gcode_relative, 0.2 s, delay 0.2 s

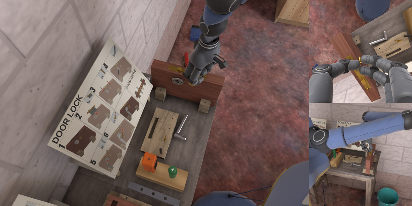R 548 -306 1041, 1 1 -100, 23 97 1, 0, tips 0 -12 158, 15 11 160, -15 7 160. Base. Camera 355 164 1769, 32 -34 -89, -79 -62 -5

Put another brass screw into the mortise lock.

G91 G1 X0.8 Y-2.6 Z-4.9
